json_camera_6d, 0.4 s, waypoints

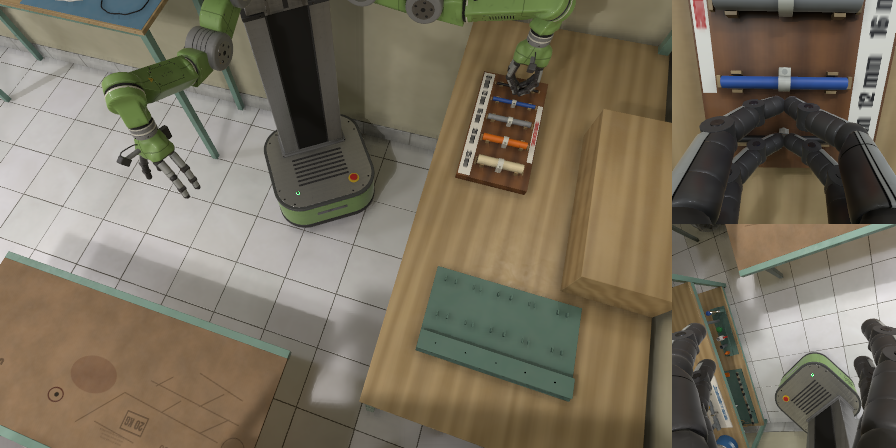R -422 -114 1134, 12 66 74, -81 -36 46, 126, tips 18 -74 147, 18 74 147, -18 74 147, -18 -74 147. L 530 -397 1279, 1 54 84, -94 -28 20, 0, tips 18 6 148, 18 -7 148, -18 -6 147, -18 7 147. Base. Camera 1094, -7 -41 -91
{"right": {"position": [-0.422, -0.114, 1.134], "rotation": [-0.568, 0.661, -0.489, -0.813, -0.362, 0.455], "gripper": 0.126, "thumb": [0.018, -0.074, 0.147], "index": [0.018, 0.074, 0.147], "middle": [-0.018, 0.074, 0.147], "ring": [-0.018, -0.074, 0.147]}, "left": {"position": [0.530, -0.397, 1.279], "rotation": [-0.342, 0.794, -0.503, -0.939, -0.281, 0.196], "gripper": 0.000, "thumb": [0.018, 0.006, 0.148], "index": [0.018, -0.007, 0.148], "middle": [-0.018, -0.006, 0.147], "ring": [-0.018, 0.007, 0.147]}, "base": [0.000, 0.000, 0.000]}

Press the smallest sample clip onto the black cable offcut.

{"right": {"position": [-0.423, -0.114, 1.135], "rotation": [-0.568, 0.662, -0.489, -0.813, -0.362, 0.455], "gripper": 0.126, "thumb": [0.018, -0.074, 0.147], "index": [0.018, 0.074, 0.147], "middle": [-0.018, 0.074, 0.147], "ring": [-0.018, -0.074, 0.147]}, "left": {"position": [0.531, -0.394, 1.288], "rotation": [-0.334, 0.797, -0.504, -0.942, -0.274, 0.191], "gripper": 0.000, "thumb": [0.018, 0.000, 0.145], "index": [0.018, 0.002, 0.145], "middle": [-0.018, -0.001, 0.145], "ring": [-0.018, 0.003, 0.145]}, "base": [0.000, 0.000, 0.000]}
